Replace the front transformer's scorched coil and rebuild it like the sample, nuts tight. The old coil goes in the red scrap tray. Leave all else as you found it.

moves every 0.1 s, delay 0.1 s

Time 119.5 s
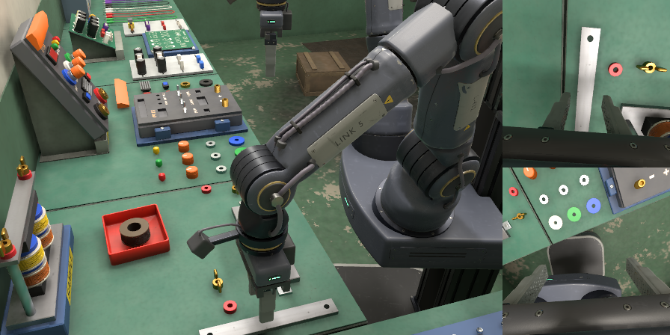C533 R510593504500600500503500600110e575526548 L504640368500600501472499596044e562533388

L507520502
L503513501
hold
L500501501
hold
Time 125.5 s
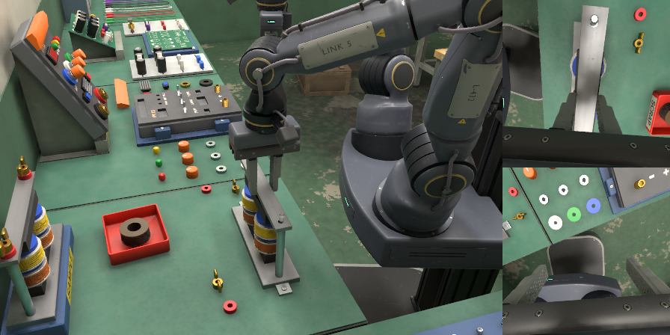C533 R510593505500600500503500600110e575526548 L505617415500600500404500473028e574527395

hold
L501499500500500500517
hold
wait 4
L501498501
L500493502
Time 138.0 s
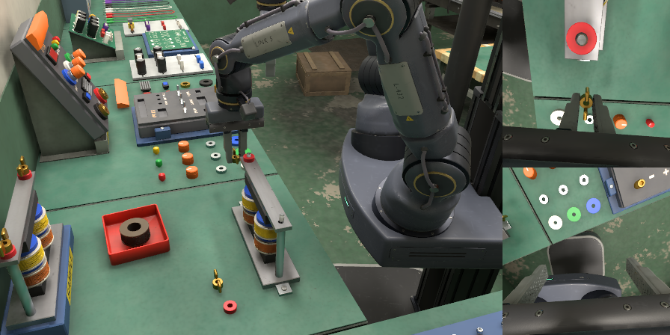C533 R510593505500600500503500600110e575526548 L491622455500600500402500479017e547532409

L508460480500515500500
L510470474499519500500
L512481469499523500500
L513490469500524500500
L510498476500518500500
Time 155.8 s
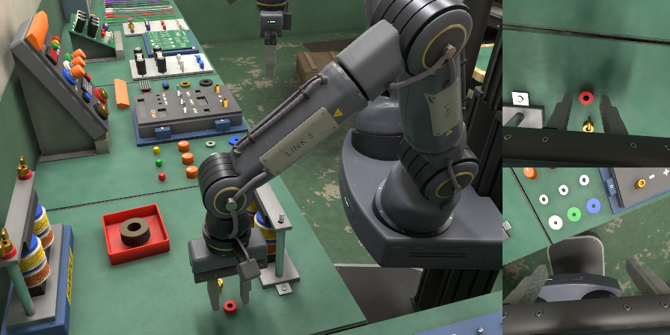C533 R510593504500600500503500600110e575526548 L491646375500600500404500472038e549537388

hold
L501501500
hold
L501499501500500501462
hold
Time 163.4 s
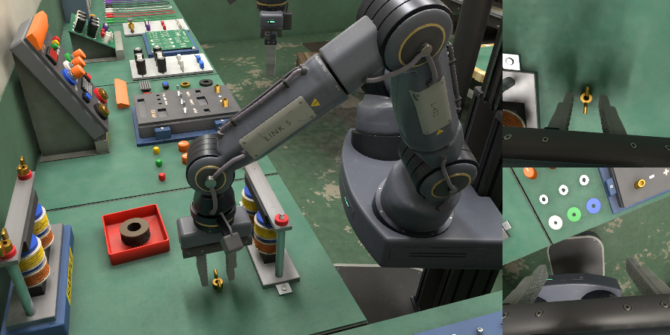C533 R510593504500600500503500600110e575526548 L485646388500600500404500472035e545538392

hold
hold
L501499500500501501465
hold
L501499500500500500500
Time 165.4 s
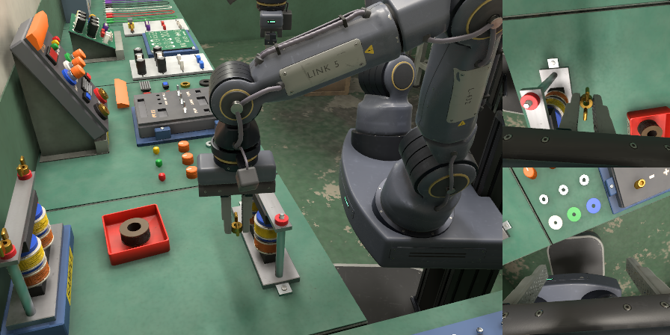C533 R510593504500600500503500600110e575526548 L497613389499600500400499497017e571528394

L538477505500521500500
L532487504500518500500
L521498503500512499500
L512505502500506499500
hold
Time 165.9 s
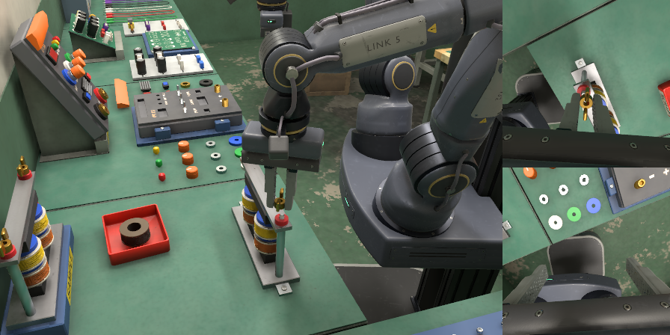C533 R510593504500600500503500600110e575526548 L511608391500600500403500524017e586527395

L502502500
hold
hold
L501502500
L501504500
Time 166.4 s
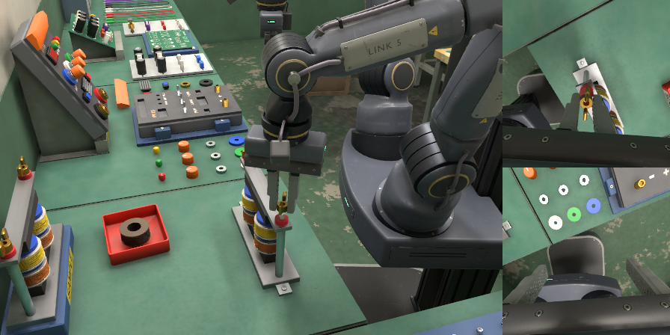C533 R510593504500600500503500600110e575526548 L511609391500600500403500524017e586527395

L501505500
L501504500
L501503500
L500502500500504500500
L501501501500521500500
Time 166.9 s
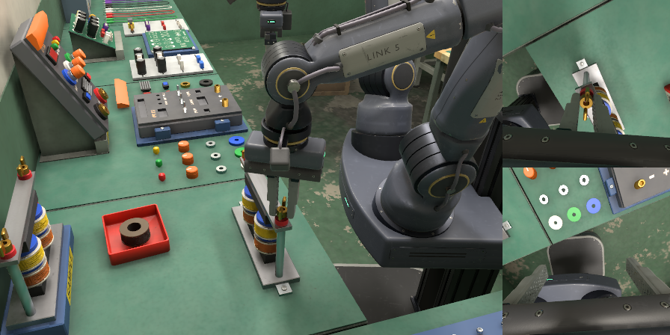C533 R510593505500600500503500600110e575526548 L511611391500600500404500526017e585527395

L501500500500539501500
L501500500500549500500
L501500500500550500500
L501500500500550500500
L501500500500551500500
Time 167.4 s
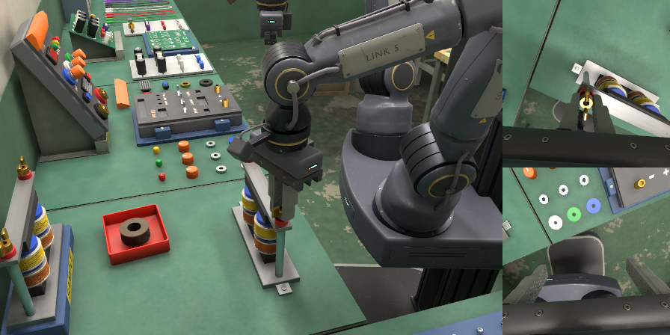C533 R510593505500600500503500600110e575526548 L511611391500600500453500588017e585527395

L501500500500552500500
L501500500500548500500
L501499500500531500500
L501497500
hold
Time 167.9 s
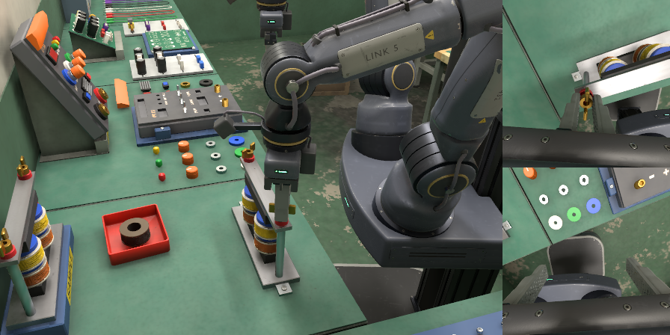C533 R510593504500600500503500600110e575526548 L511611391500600500516500599017e585527395

hold
L501499500
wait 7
L501499500500500500525
hold
hold
hold
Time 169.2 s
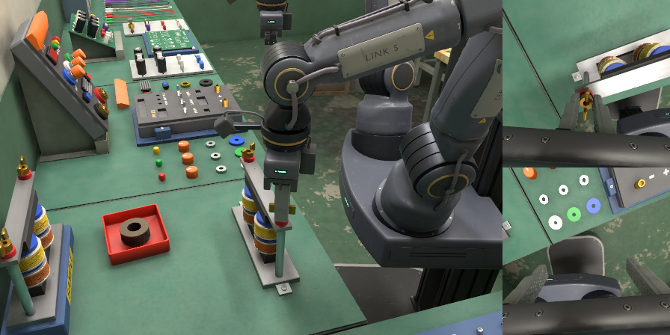C533 R510593504500600500503500600110e575526548 L511611391500600500516500599032e585527395

hold
L498499503500499500500
L493497507500497500500
L489497511500495500500
L487498512500493500500
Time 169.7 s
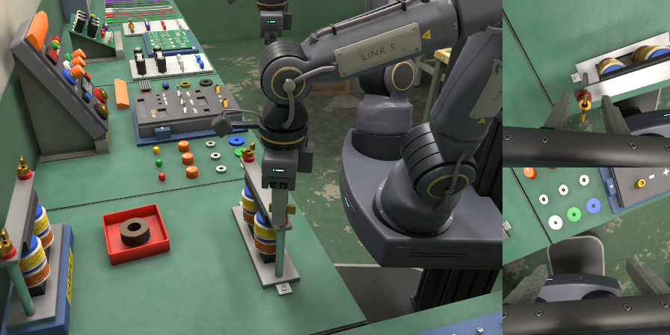C533 R510593504500600500503500600110e575526548 L509611393501600500513500599042e582527395

L490499514500492500500
L495499519500491501500
L503500520500490501500
L512500517500490500500
L518499510500491500500
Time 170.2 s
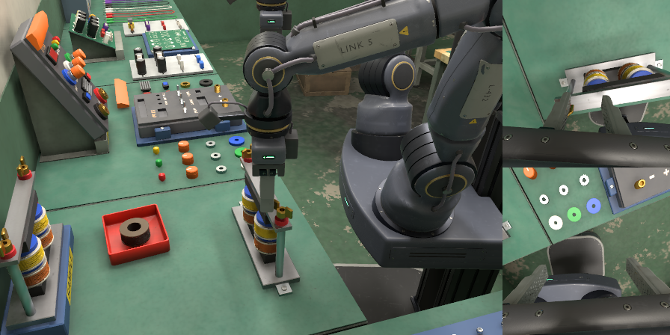C533 R510593504500600500503500600110e575526548 L506611401500600500497500600042e581527395

L521499505500491500500
L521499499501490500500
L518500491501490500500
L511500483500491500500
L504500478500490500500
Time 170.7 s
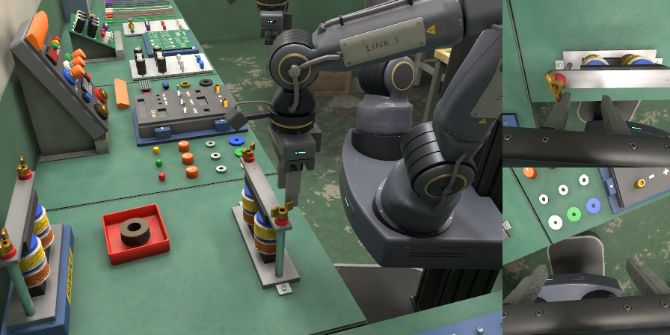C533 R510593505500600500503500600110e575526548 L516611401500600501479499598042e590527395

L494499479500490500500
L485499483500490500500
L478500489499491500500
L476500492499491500500
L477500500500491500500
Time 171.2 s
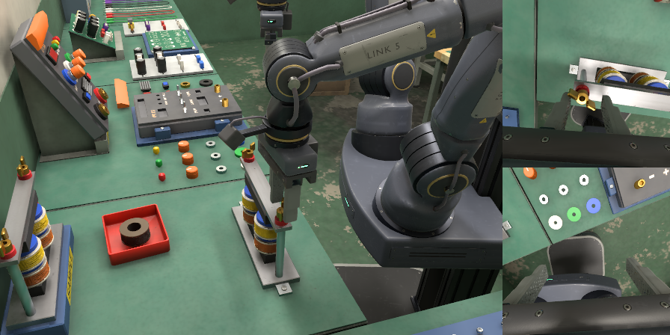C533 R510593505500600500503500600110e575526548 L509611392500600500463500593042e582527395

L481500510500490500500
L488499518500490501500
L496499521500491501500
L505499520500491500500
L513499516500491500500
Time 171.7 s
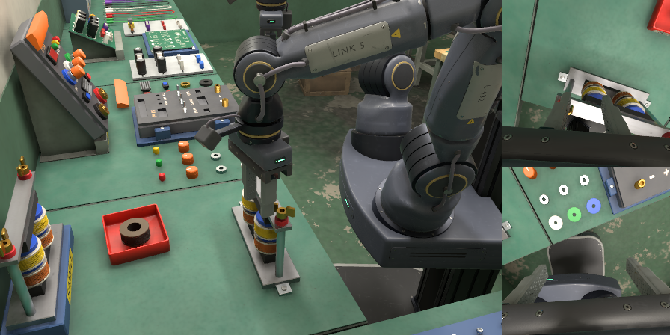C533 R510593504500600500503500600110e575526548 L502611398500600500447500585042e577527395

L519499511500490500500
L522499507500490500500
L520500498501490500500
L517500488501490500500
L510500481500490500500
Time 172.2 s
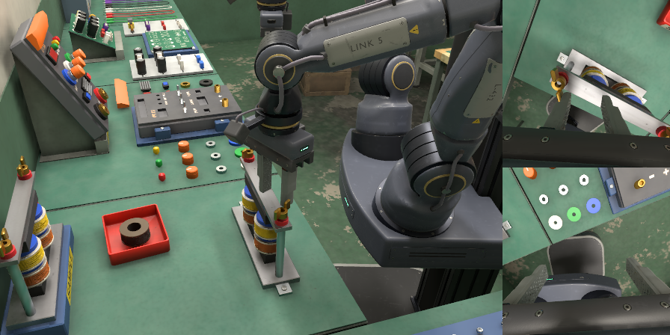C533 R510593505500600500503500600110e575526548 L511611401500600500433500574042e586527395

L502500478500490500500
L492500478500491500500
L486500478500491500500
L482499484499491500500
L479499492499490500500
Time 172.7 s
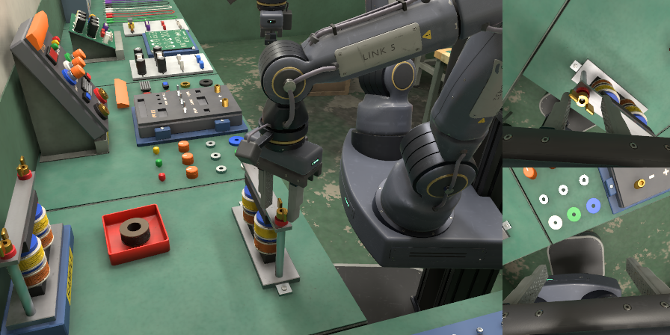C533 R510593505500600500503500600110e575526548 L509611390500600501421500561042e581527395

L479499502500490500500
L482499510500491501500
L489499516500491501500
L499500520500491500500
L507499521500490500500
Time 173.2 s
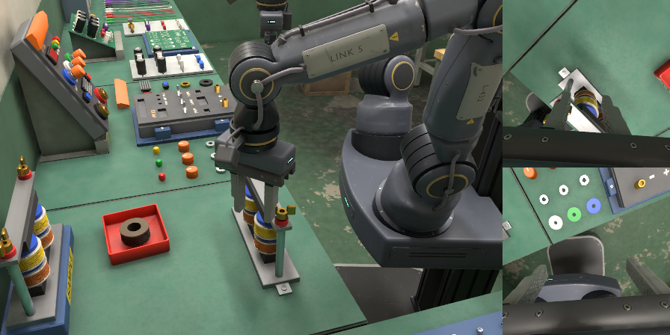C533 R510593504500600500503500600110e575526548 L500611393500600500411500546042e574527395

L512499519500490501500
L516499514500490501500
L520500503500491500500
L521500493500491499500
L518500486500490500500
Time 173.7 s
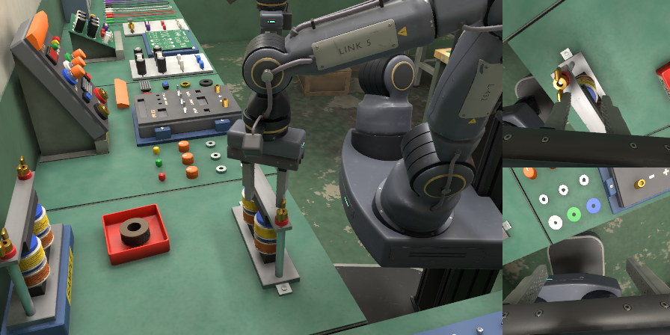C533 R510593505500600500503500600110e575526548 L507611399500600500405500530042e582527395

L511499480500490500500
L503499476500490500500
L495500475500491500500
L490500477500491500500
L484500485500491500500
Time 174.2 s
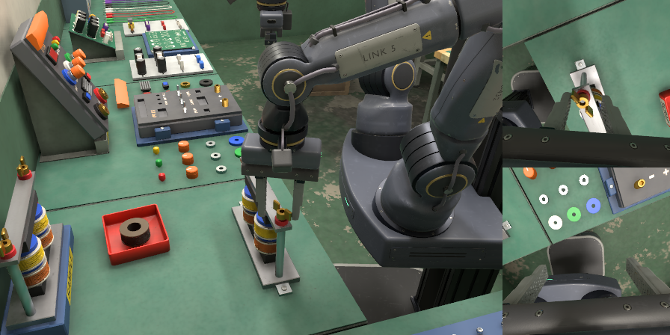C533 R510593505500600500503500600110e575526548 L509611388500600500401500513042e582527395

L480499493500490500500
L480499503500490500500
L485499512499491501500
L491499519499491501500
L497500522500490500500
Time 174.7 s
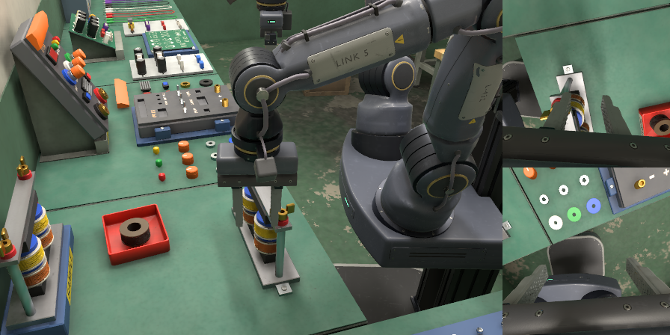C533 R510593504500600500503500600110e575526548 L500612388500600500400500495042e574527395

L504499521500490500500
L512499517500491500500
L519499509500491501500
L523500502501490500500
L522500494501490500500
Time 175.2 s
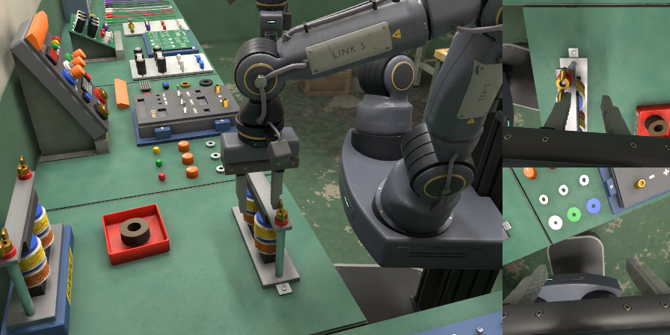C533 R510593504500600500503500600110e575526548 L504612396499600500402499478042e580527395

L517500484500490500500
L512499477500490500500
L508499475500490499500
L503499478500492499500
L496500486499494500500
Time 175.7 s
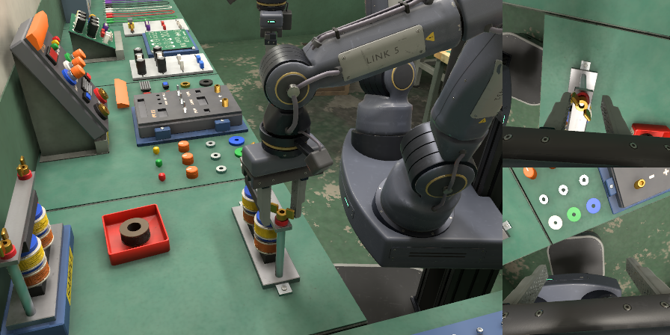C533 R510593504500600500503500600110e575526548 L511612387500600501408500460042e584527395

L496500494499496500500
L502499502
L506500509
L508500515
L505500516
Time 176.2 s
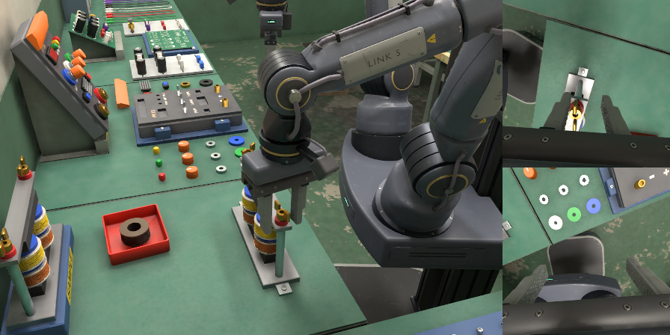C533 R510593504500600500503500600110e575526548 L511612386500600500410500456042e585527395

L501500514
L499501509
hold
hold
L501499501500500501460
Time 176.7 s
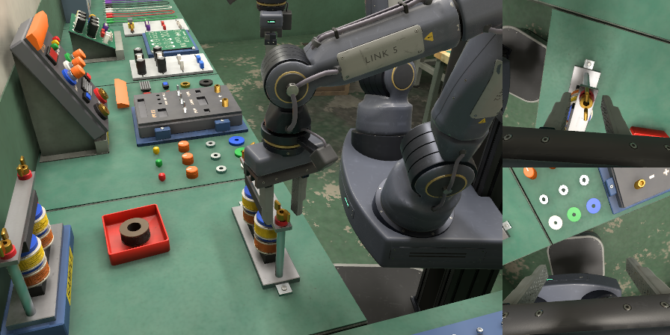C533 R510593504500600500503500600110e575526548 L511612391500600500410500456042e585527395

L501499500500500501460
L501499500500500500460
hold
hold
L501499501500500500473
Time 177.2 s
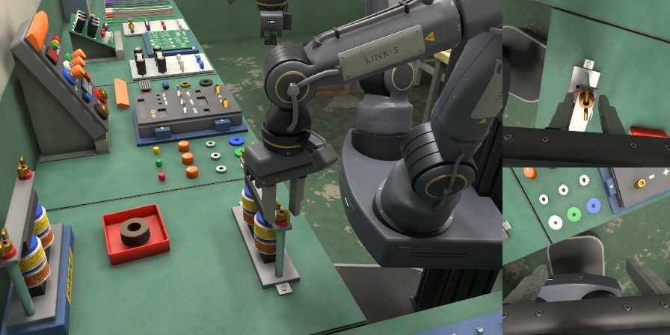C533 R510593504500600500503500600110e575526548 L511612391500600500410500456020e585527395

hold
hold
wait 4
L501499500500519500500
L501499501500538500500
L501499501500547500500
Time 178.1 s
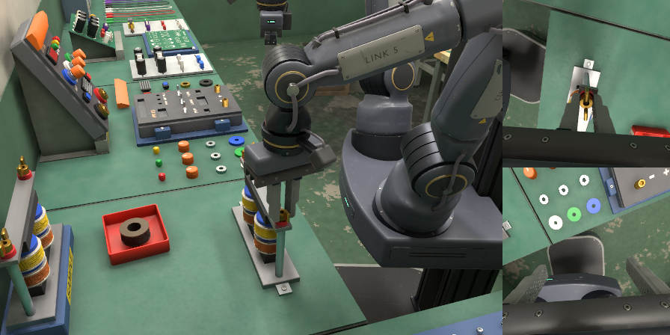C533 R510593504500600500503500600110e575526548 L511612391500600500404500474017e585527395

L501499501501548500500
L501499500501549500500
L501499500500547500500
L501499500499542500500
L501499500500534500500
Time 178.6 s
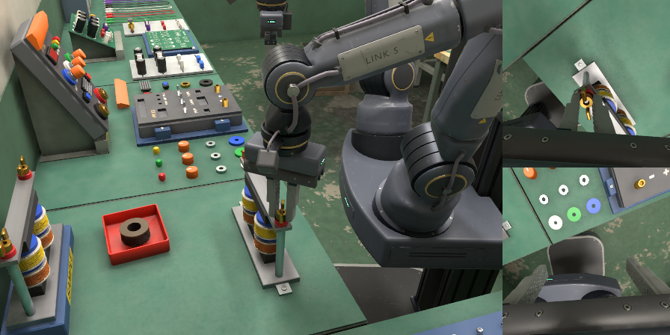C533 R510593504500600500503500600110e575526548 L511612391500600500416500554017e585527395

L501499500500525500500
L501499500500516500500
L501499500500512501500
L501499500500511501500
L501499500500511500500
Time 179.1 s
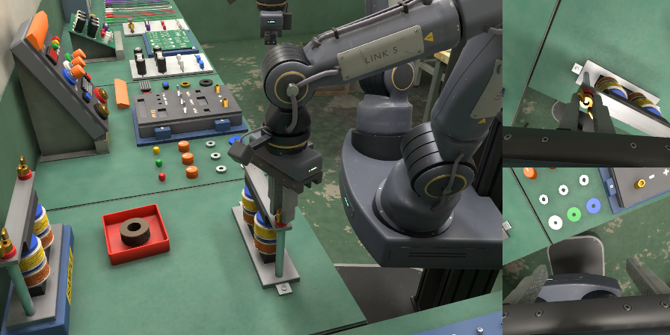C533 R510593505500600500503500600110e575526548 L511612391500600500440500580017e585527395

L501499500500497500500
hold
hold
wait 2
L501499500500499500527
hold
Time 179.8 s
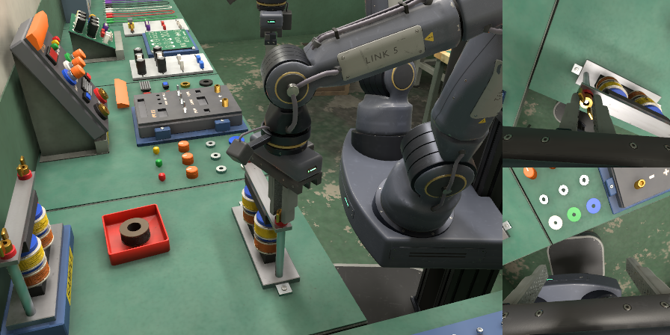C533 R510593504500600500503500600110e575526548 L511612391500600500439500579017e585527395

hold
hold
hold
hold
L501497501
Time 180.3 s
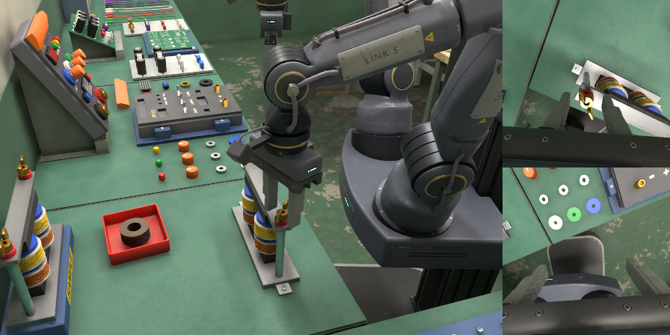C533 R510593504500600500503500600110e575526548 L511612391500600500439500579044e585527395

L501491501
L502481501500501500500
L504469501
L510464503500504500500
L521464506500508500500
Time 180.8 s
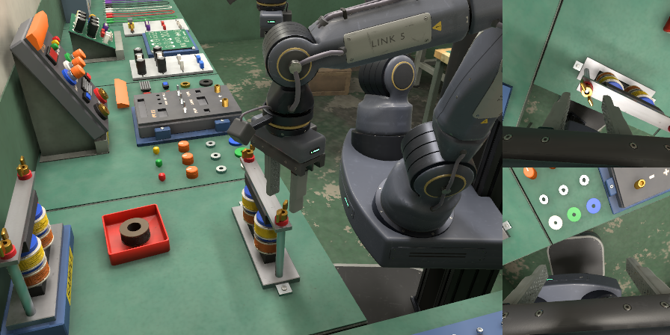C533 R510593504500600500503500600110e575526548 L513601392500600500441500581044e590527395

L532469508500512500540
L539473510500515500540
L541476511500516500540
L539478511500515500540
L533481509500513500540
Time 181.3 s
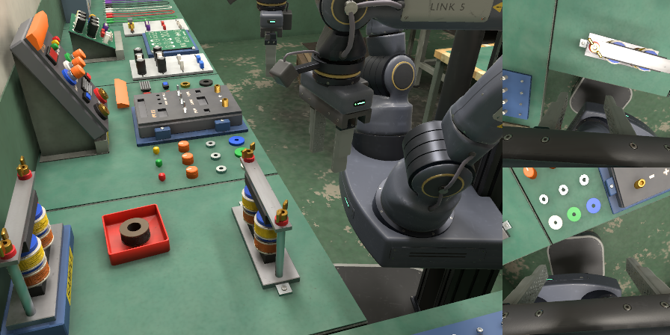C533 R511593504500600500503500600110e575526548 L532587397500600500463500593065e610532394

L523487507500509499540
L513493504500506499531
hold
hold
hold
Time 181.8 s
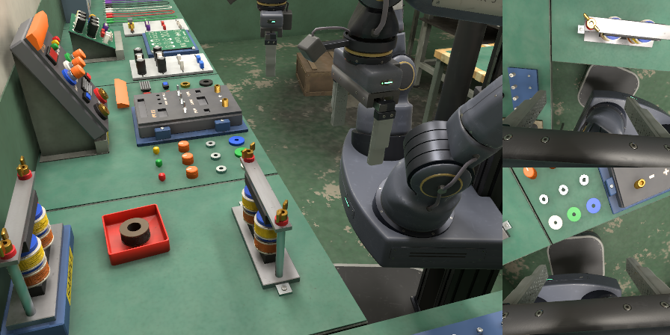C533 R511593504500600500503500600110e575526548 L538583399500600500472500596110e615534393

hold
hold
hold
hold
hold
